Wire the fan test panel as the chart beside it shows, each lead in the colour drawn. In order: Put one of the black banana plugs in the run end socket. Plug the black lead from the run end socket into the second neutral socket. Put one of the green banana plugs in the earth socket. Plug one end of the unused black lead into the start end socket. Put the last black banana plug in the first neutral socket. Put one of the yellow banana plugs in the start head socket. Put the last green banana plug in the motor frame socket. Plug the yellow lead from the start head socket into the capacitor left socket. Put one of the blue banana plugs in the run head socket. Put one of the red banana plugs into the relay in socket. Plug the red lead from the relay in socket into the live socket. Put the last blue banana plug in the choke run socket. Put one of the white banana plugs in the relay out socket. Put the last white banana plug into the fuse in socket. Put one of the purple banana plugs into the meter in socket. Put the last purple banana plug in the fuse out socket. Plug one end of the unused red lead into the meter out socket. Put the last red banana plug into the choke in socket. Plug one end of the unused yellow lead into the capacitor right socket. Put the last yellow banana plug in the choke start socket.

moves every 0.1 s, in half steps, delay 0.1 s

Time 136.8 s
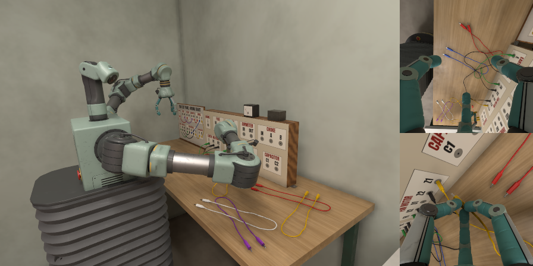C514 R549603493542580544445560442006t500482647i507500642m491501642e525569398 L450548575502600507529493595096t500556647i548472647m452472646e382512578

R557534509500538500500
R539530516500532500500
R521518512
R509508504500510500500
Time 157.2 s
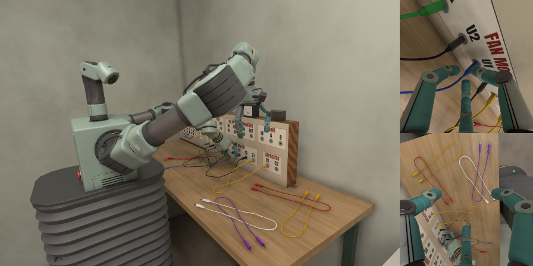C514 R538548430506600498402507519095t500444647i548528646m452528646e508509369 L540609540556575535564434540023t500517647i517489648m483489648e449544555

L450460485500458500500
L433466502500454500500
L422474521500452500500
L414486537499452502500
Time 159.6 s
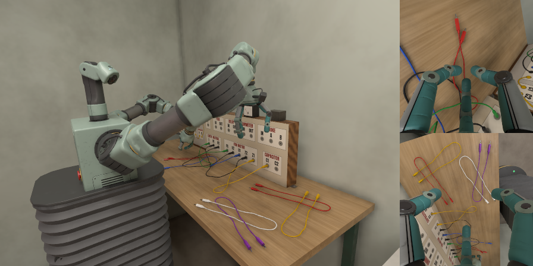C514 R538548430506600498402507519095t500444647i548528646m452528646e508510369 L465606582465577553457436564019t500518647i515491647m485491647e424533574

L428534550500452500500
L447546537500452500500
L469554523500452500500
L486550511500456500500
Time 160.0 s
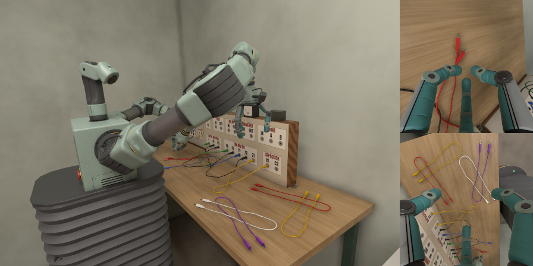C514 R538548430506600498402507519095t500444647i548528646m452528646e508510369 L453611590452577541441437550019t500518647i515491647m485491647e417538578

L496540505500462500500
L497524501
L498510499501488498500
hold
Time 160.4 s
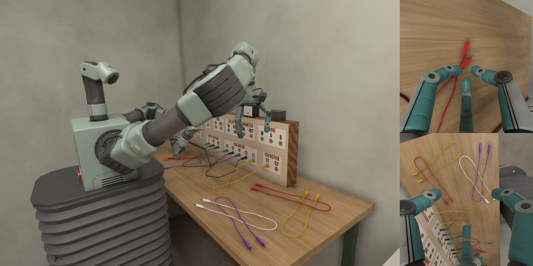C514 R538548430506600498402507519095t500444647i548528646m452528646e508510369 L451618592444577529432436536019t500518647i515491647m485491647e419545578

hold
hold
hold
hold
L498498499
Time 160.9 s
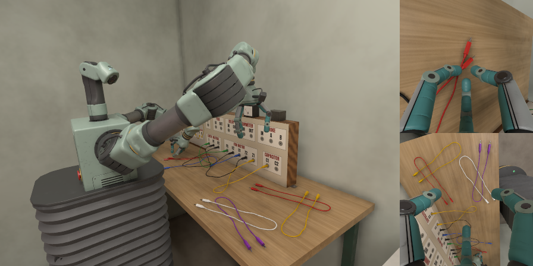C514 R538548430506600498402507519095t500444647i548528646m452528646e508509369 L451619591444577529431437535019t500518647i515491647m485491647e419546578

L501500498
hold
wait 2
L483496508
L466494515
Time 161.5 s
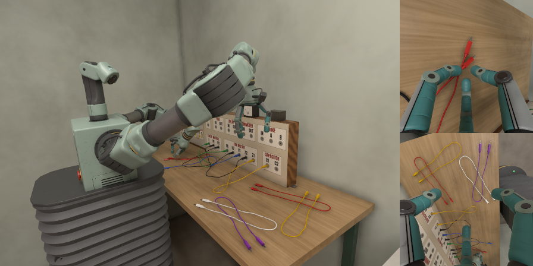C514 R538548430506600498402507519095t500444647i548528646m452528646e508509369 L452619591444577529431437535019t500518647i515491647m485491647e420546578

L447494524498498499500
L435494529
L433494530
L437492530500498500500
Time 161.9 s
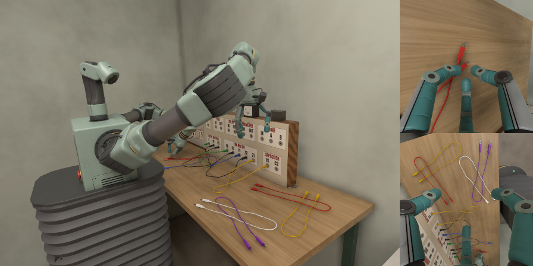C514 R538548430506600498402507519095t500444647i548528646m452528646e508509369 L445619594444578528430437535019t500518647i515491647m485491647e413545581

L449492525
L458496518
L473510511
L481526507
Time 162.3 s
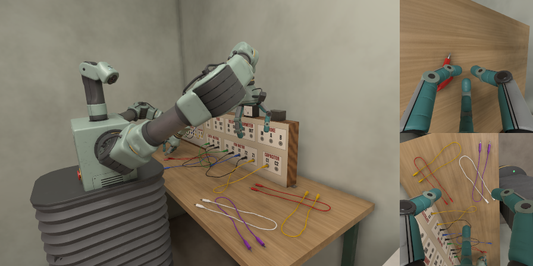C514 R538548430506600498402507519095t500444647i548528646m452528646e508509369 L436618599443578527430437534019t500518647i515491647m485491647e405544584

L493536501
L501538498
L516528490
L529516485
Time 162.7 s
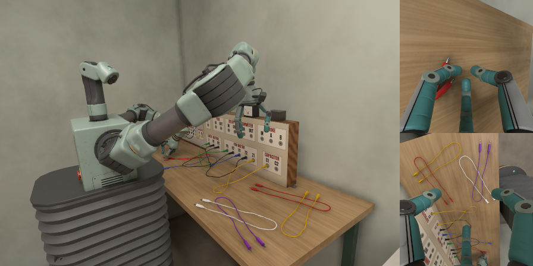C514 R538548431506600498402507519095t500444647i548528646m452528646e508510369 L435623600443578527430437534019t500518647i515491647m485491647e404547584

L538504480i500499500
L539502478i501496501
L530500483i502494502
Li503492502
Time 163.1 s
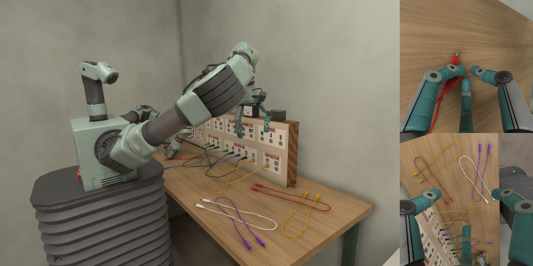C514 R538548430507600498402507519095t500444647i548528646m452528646e508509369 L440625597443578527430437534016t500517647i513497645m485491647e409549583

Li505491503
Li505492503
hold
Li505494503
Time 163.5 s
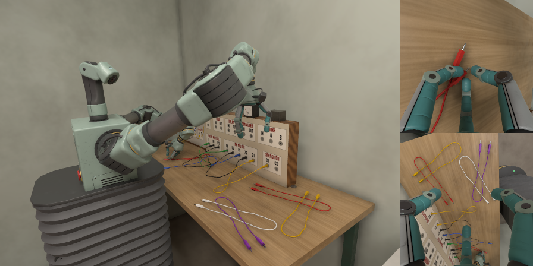C514 R538548430506600498402507519095t500444647i548528646m452528646e508509369 L442625596443578527430437534017t500517647i513492645m485491647e411549582

Li505495502
hold
L502498496t500505499i509494501m495497499
L519498489i511494501
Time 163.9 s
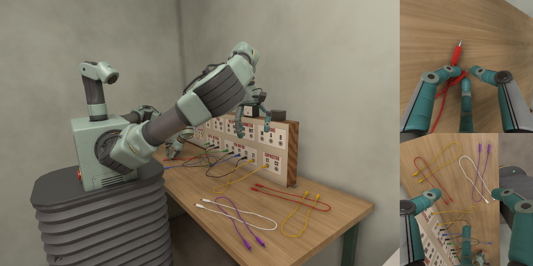C514 R538548430506600498402507519095t500444647i548528646m452528646e508509369 L442625596443578527430437534019t500517647i515489647m485491647e411549582

L535498481t500505500
L544498477i508495501
L544498477
hold
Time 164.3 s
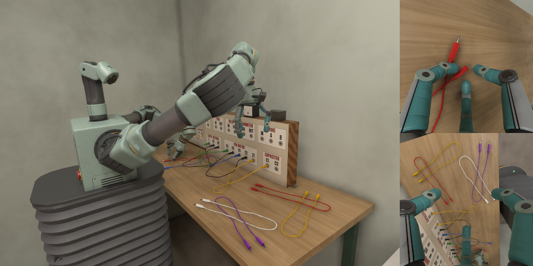C514 R538548430507600498402507519095t500444647i548528646m452528646e508509369 L447625594443578527430437534031t500523647i523488646m481489646e416550580

L513498491i502495502
Li500495502
Li499496502
hold
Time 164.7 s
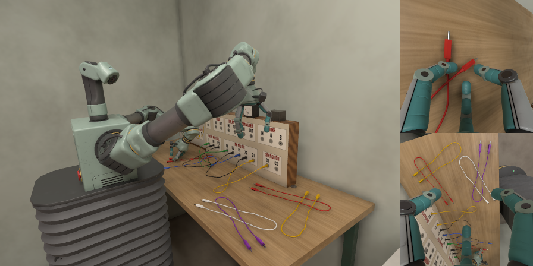C514 R538548430506600498402507519095t500444647i548528646m452528646e508509369 L450625592443578527430437534032t500523647i524488647m480489646e419550579

Lt500498500i498497501
L493502497500508500500t500494500i494501500m503502501
L484502492501518498500i493502499
L482502492501520498500i493502499m504502500
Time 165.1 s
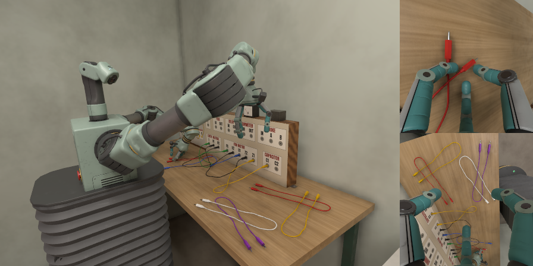C514 R538548430506600498402507519095t500444647i548528646m452528646e508509369 L450625592443578527431437535029t500521647i522489648m481489646e419550579

Lt500495498i493503497m506503497
L493498497500508500500t500499500i498501500m502501500
Lt500501500
hold
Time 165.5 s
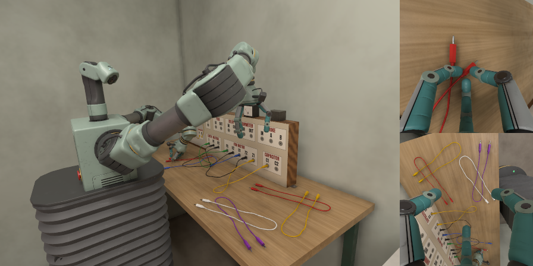C514 R538548430506600498402507519095t500444647i548528646m452528646e508509369 L448625591447578533433437541016t500515646i514492645m486492645e416549580

hold
L498510499
L497520501
L497520501
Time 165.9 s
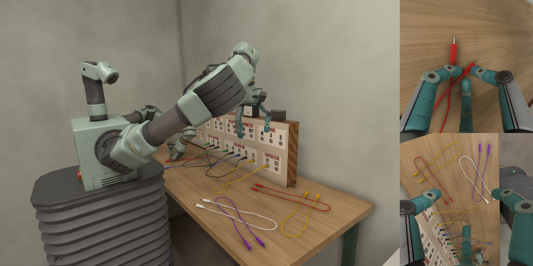C514 R538548430506600498402507519095t500444647i548528646m452528646e508509369 L448626591447578533434437541018t500518647i515492646m485492647e416549580

Lm500497501
Li501495502
L492512503m499494502
Li501493503m499493502
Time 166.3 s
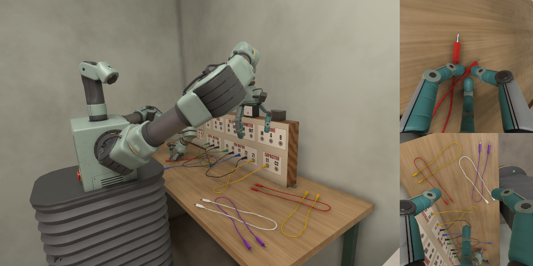C514 R538548430506600499402507519095t500444647i548528646m452528646e508510369 L449627591447578533434437541016t500517647i515497645m485497645e417550580

Li502492503m498492502
Li481506489m519506489
Li480506488m520506488
Li484505491m516506491
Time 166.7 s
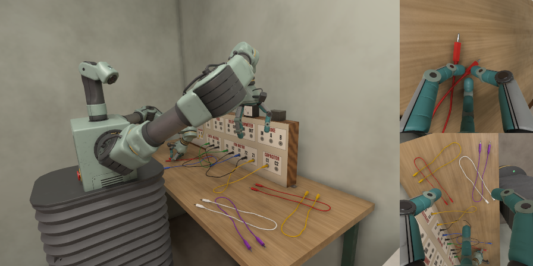C514 R538548430506600498402507519095t500444647i548528646m452528646e508510369 L449627591447578533434437541012t500517646i512498644m488497644e417551580

Lt500499500i487502493m512502493
Lt500498500m511502494
Li488501494m511501494
hold
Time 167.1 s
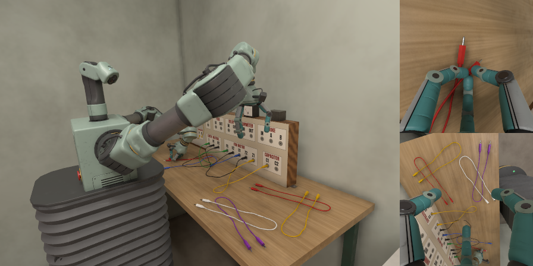C514 R538548430506600498402507519095t500444647i548528646m452528646e508509369 L449628591447578533434437541007t500518647i508501641m493500641e417551580

hold
Li488501494m513502493
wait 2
L495490502
L495478502
L495468502
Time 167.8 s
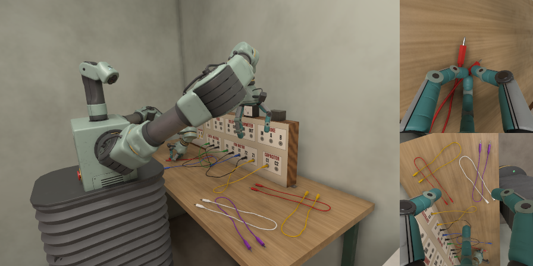C514 R538548430506600498402507519095t500444647i548528646m452528646e508510369 L449628591446578533434437541006t500518647i508500642m493500641e417551580

L496464500
L496472498
hold
hold
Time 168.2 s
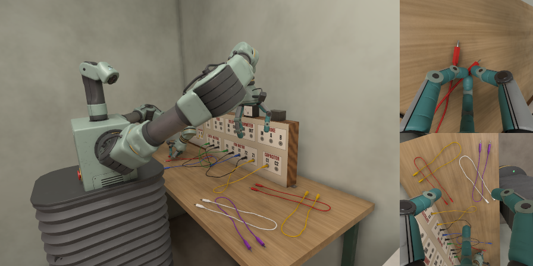C514 R538548431506600498402507519095t500444647i548528646m452528646e508509369 L448623591447578533434437541006t500518647i508500642m493499641e416547580

hold
hold
L500490500
L498480499
L499466497500510500500
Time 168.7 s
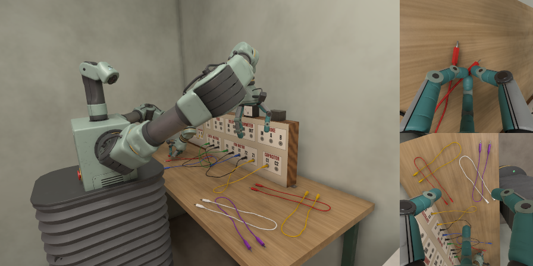C514 R538548430506600498402507519095t500444647i548528646m452528646e508509369 L448622591447578533434437541006t500518647i508500642m493499641e416547580

L497454496500522500500
L496440498500534500500
L499428497501542498500
L512420488501546498500
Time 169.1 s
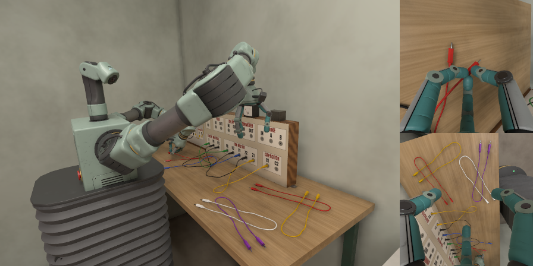C514 R538548430506600498402507519095t500444647i548528646m452528646e508509369 L448616591450578538438437548006t500518647i508500642m493499641e414541580

L528420478498548499500
L547428467500550500500
L559436459500550500500
L568444454500550500500
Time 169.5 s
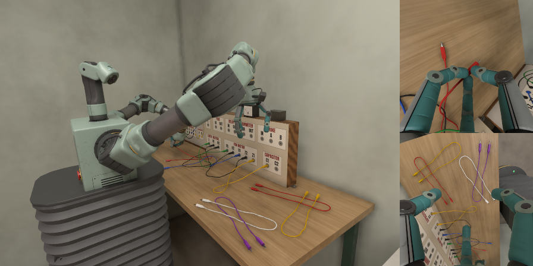C514 R538548430506600498402507519095t500444647i548528646m452528646e508509369 L453604589463578550453438562006t500518647i508500642m493499641e412531579

L571448452498550499500
L571452452498550499500
L571456452498550499500
L571456452500550500500
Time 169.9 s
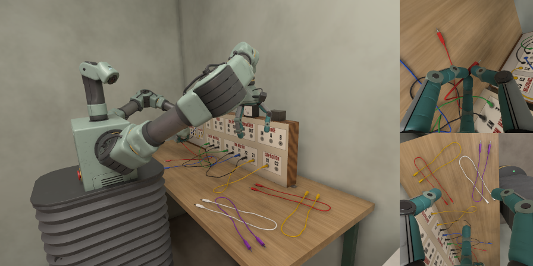C514 R538548430506600498402507519095t500444647i548528646m452528646e508509369 L465595581478579558472438574006t500518647i508500642m493499641e417525575

L573456453500550500500
L573456453500550500500
L573456453498550499500
L572456454498550499500
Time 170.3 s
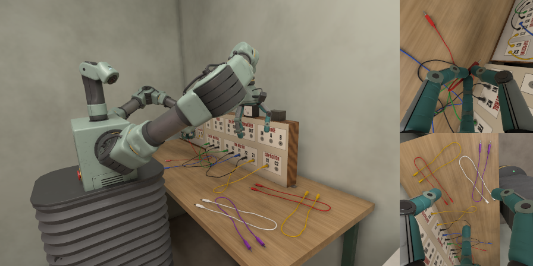C514 R538548430506600498402507519095t500444647i548528646m452528646e508509369 L478588574495579562494438578006t500518647i508500642m493499641e422520570

L572456454498550499500
L572456454499550497500
L573456453499550497500
L574458455498550499500
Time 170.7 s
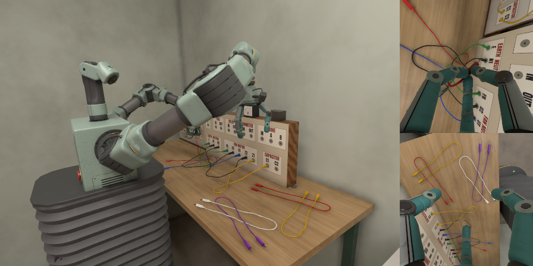C514 R538548430506600498402507519095t500444647i548528646m452528646e508509369 L490581566513579560517439577006t500518647i508500642m493499641e425517567

L576458456500550500500
L577460459500550500500
L578464461500550500500
L582476468498550499500
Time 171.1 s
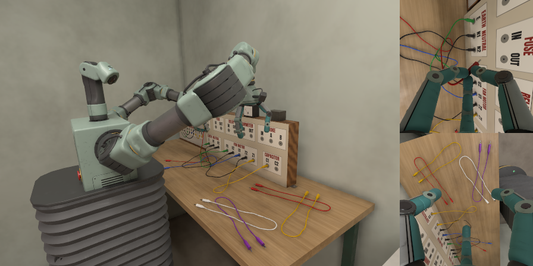C514 R538548430506600498402507519095t500444647i548528646m452528646e508509369 L504575558529579554538439570006t500518647i508500642m493499641e428516564

L583488479498550499500
L571508496498550499500
L554522512501548498500
L535526519501544498500
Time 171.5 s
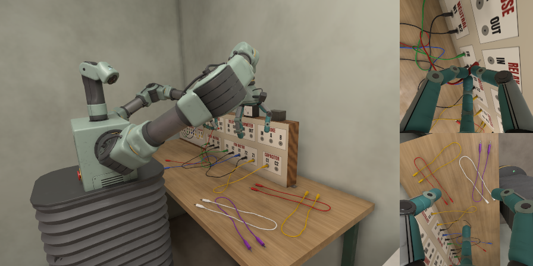C514 R538548430506600498402507519095t500444647i548528646m452528646e508509369 L518573554542580543556440557006t500518647i508500642m493499641e431519563

L522522519501538498500
L512512512499526497500
hold
hold
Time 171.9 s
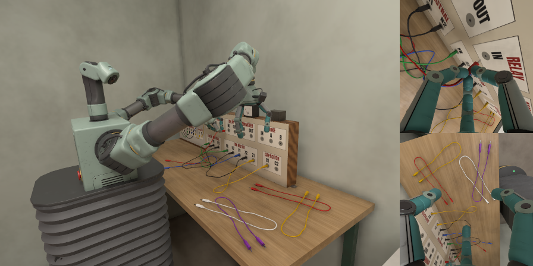C514 R538548430506600498402507519095t500444647i548528646m452528646e508509369 L523577556551580532567440543006t500518647i508500642m493499641e430525567

L498498499
L498498499500500500500
hold
L497500501504500497500
L501502503507498490500
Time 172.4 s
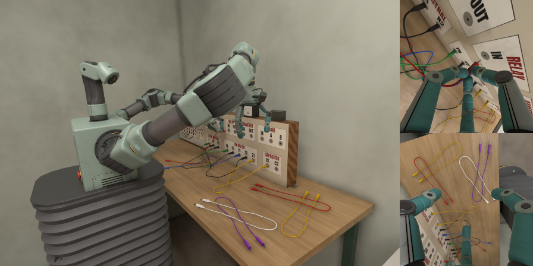C514 R538548430506600498402507519095t500444647i548528646m452528646e508509369 L524577556552580531568439542006t500518647i508500642m493499641e429526568

L505504504509498486500
L510502507507498490500
L512500508
L512498508
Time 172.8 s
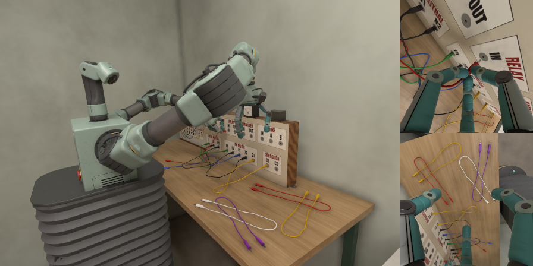C514 R538548430506600498402507519095t500444647i548528646m452528646e508509369 L525578557556575535564434540006t500518647i508500642m493499641e429527568

L511498510
L511496510
L513494510
L514492513
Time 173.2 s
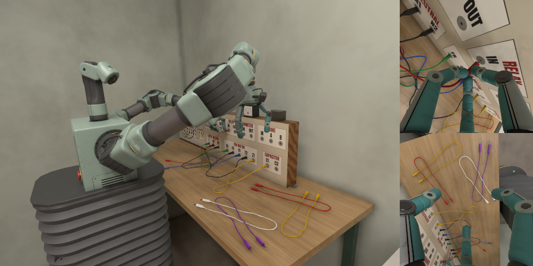C514 R538548430506600498402507519095t500444647i548528646m452528646e508509369 L527578558556575535564434540006t500517647i508500642m493499642e431527568

L516492514
L517492515
L517492515
L517494515m512506492
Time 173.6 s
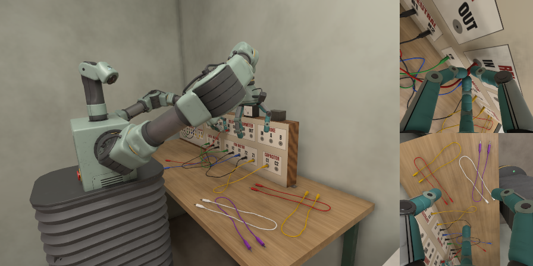C514 R538548430507600498402507519095t500444647i548528646m452528646e508510369 L529577560556575535564434540006t500517647i509498642m493496642e432528567

L516494514i487505492
Li487506492
Lm513509491
Li487508492
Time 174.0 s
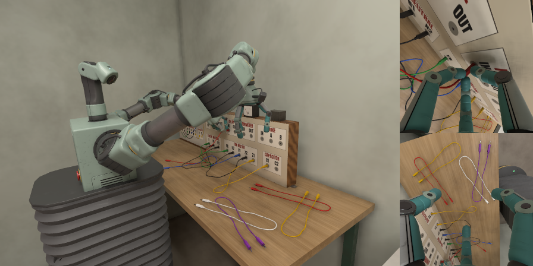C514 R538548430507600498402507519095t500444647i548528646m452528646e508510370 L531577560555576535564435540008t500517647i509495643m493494642e433528566

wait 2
L498500504
L490502498
L488502497
hold
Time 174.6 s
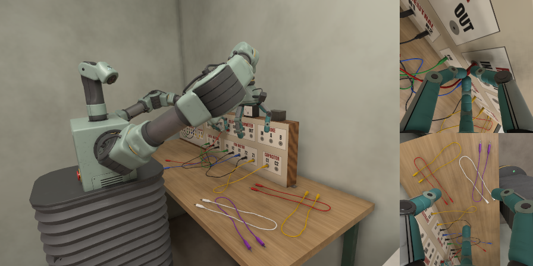C514 R538548430506600498402507519095t500444647i548528646m452528646e508510370 L530577560556575535564434540006t500517647i509498642m493497642e433528566

L494496499
hold
hold
hold
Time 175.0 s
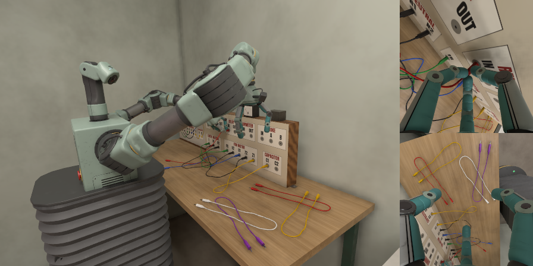C514 R538548430506600498402507519095t500444647i548528646m452528646e508509369 L530577560556575535564434540006t500517647i508500642m493499642e432528567

L496494500i508491505m491491506
Li510489506m489489507
L492494498i511488506m488488507
L491492496500498500500i504495502m495496502
L483486490500490500500i499501500m501501499
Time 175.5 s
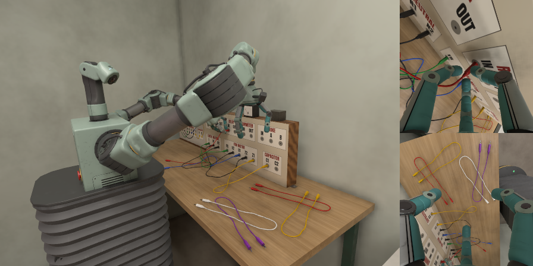C514 R538548430506600498402507519095t500444647i548528646m452528646e508509369 L530577560556575535564434540021t500517647i516490647m484490648e432528567

L475478484500478500500t500501500i497503499m503503498
L463470476500466500500
L451464473500456500500i499501499e515446463
L435470474499452502500
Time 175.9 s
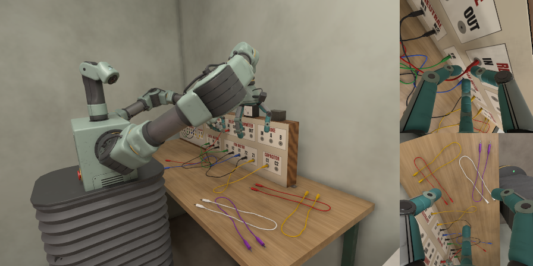C514 R538548430506600498402507519095t500444647i548528646m452528646e508509369 L526574558552575540559434546020t500517647i515491647m485490647e432524565

L421482480499450502500
L411496487499450502500
L408508494499450502500
L408514499500450500500
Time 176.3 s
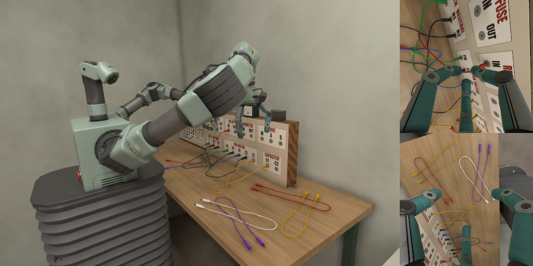C514 R538548430506600498402507519095t500444647i548528646m452528646e508509369 L515571554539575553545434560019t500518647i515491647m485491647e432515561

L408520503500450500500
L409524506499450502500
L412526509499450502500
L414528515499450502500
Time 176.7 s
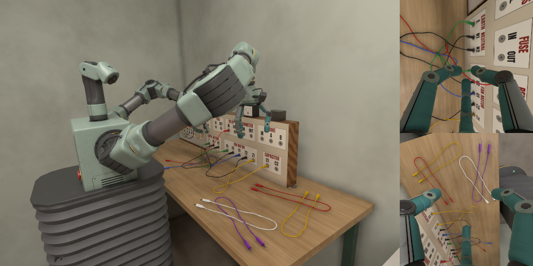C514 R538548430506600498402507519095t500444647i548528646m452528646e508509369 L499574555523575561527434571019t500518647i515491647m485491647e431512560

L415532520499450502500
L417536525499450502500
L418538528498448499500
L422540534498450499500
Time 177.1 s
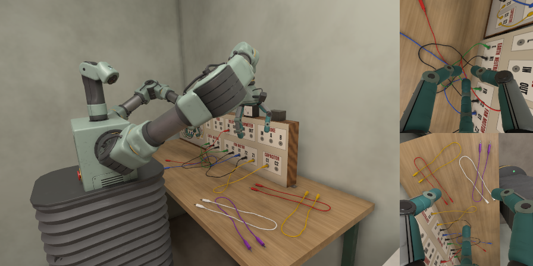C514 R538548430506600498402507519095t500444647i548528646m452528646e508509369 L485580558505576565506435576019t500518647i515491647m485491647e430513561

L426542536500450500500
L429546542499450502500
L432546546500450500500
L435548549498450499500
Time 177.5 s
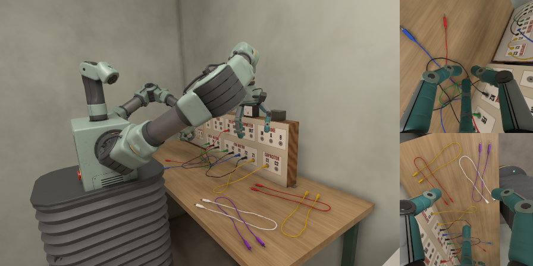C514 R538548430506600498402507519095t500444647i548528646m452528646e508509369 L473587563486576563484435575019t500518647i515491647m485491647e427518565

L437548550500450500500
L439550551500450500500
L439550551500450500500
L439554549498450499500
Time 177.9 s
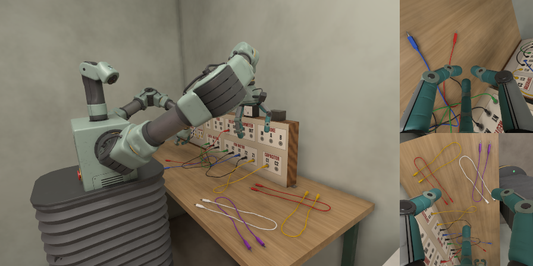C514 R538548430506600498402507519095t500444647i548528646m452528646e508510369 L462595571469577556464436567019t500518647i515491647m485491647e423524571

L442556548498450499500
L446562545500450500500
L453566540500450500500
L467566529501452498500
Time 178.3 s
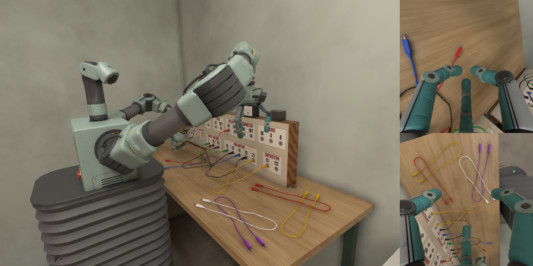C514 R538548430506600498402507519095t500444647i548528646m452528646e508509369 L453605579455577545446436555019t500518647i515491647m485491647e418533577

L481564517501452498500
L492552507501456498500
L496540503501462498500
L498522499500476500500
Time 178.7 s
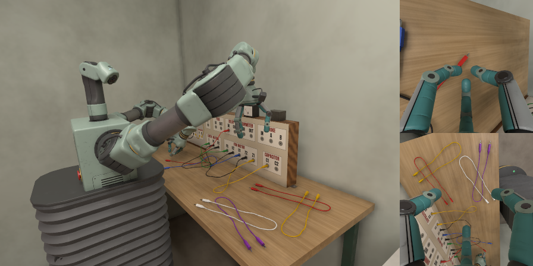C514 R538548430506600498402507519095t500444647i548528646m452528646e508510369 L448616583444577531433436538019t500518647i515491647m485491647e418542579

L498510499
L498502499500496500500
hold
hold
